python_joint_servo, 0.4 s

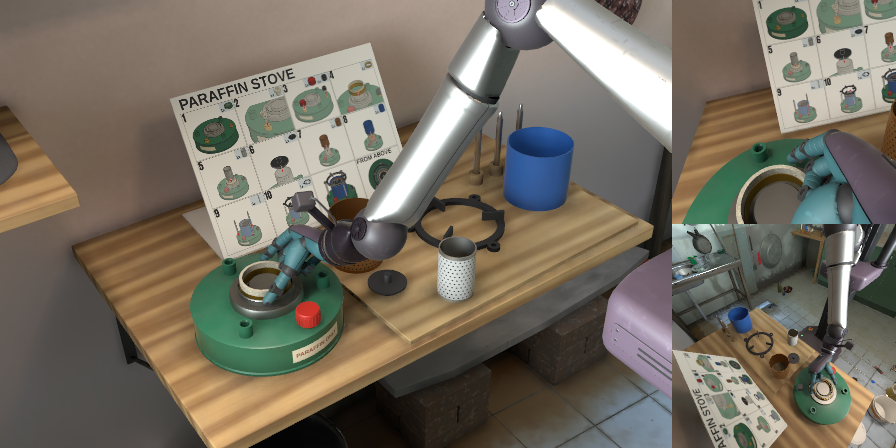R joints -16 70 22 88 25 -37 25, 622 353 97, 27 65 -71, 92 -40 -2, 67, tips 15 -9 124, 16 103 125, 6 43 74, -10 40 66, -21 39 60. Torso joints 805. Base. Camera -318 747 868, 73 -40 -56, -51 -86 -4
arm.servo_j([-0.287, 1.227, 0.378, 1.534, 0.429, -0.641, 0.435])
arm.gripper.move(0.067)
arm.move_thumb(0.015, -0.009, 0.124)
arm.move_index(0.016, 0.103, 0.125)
arm.move_middle(0.006, 0.043, 0.074)
arm.move_ring(-0.010, 0.040, 0.066)
arm.move_little(-0.021, 0.039, 0.060)
torso.move(0.805)
base.move(0.000, 0.000, 0.000)

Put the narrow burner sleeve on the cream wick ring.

arm.servo_j([-0.244, 1.146, 0.384, 1.655, 0.421, -0.683, 0.459])
arm.gripper.move(0.055)
arm.move_thumb(0.015, -0.001, 0.124)
arm.move_index(0.016, 0.095, 0.126)
arm.move_ring(-0.010, 0.040, 0.065)
